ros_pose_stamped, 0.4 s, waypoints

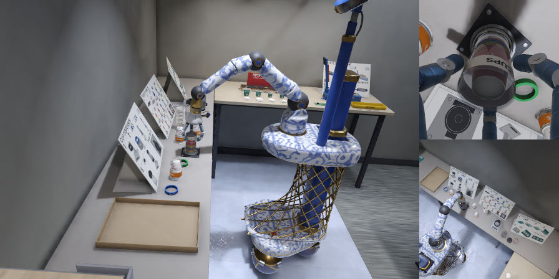R 617 108 102, 10 -3 -100, -16 99 -4, 64, tips 0 -40 146, 34 19 146, -34 21 146. Base. Camera 524 1603 877, 0 -89 -46, -100 -3 7
pose: {position: {x: 0.6173, y: 0.1078, z: 0.1018}, orientation: {x: -0.083, y: 0.995, z: -0.017, w: 0.047}}
gripper: {position: 0.0635}
thumb: {thumb_x: 0.0000, thumb_y: -0.0402, thumb_z: 0.1463}
index: {index_x: 0.0338, index_y: 0.0191, index_z: 0.1460}
middle: {middle_x: -0.0343, middle_y: 0.0210, middle_z: 0.1461}
base: {forward: 0.0000, left: 0.0000, turn_left: 0.000}

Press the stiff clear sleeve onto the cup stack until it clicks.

pose: {position: {x: 0.6173, y: 0.1079, z: 0.1022}, orientation: {x: -0.083, y: 0.995, z: -0.017, w: 0.047}}
gripper: {position: 0.0739}
thumb: {thumb_x: 0.0000, thumb_y: -0.0443, thumb_z: 0.1463}
index: {index_x: 0.0395, index_y: 0.0223, index_z: 0.1460}
middle: {middle_x: -0.0380, middle_y: 0.0225, middle_z: 0.1461}
base: {forward: 0.0001, left: -0.0003, turn_left: 0.000}
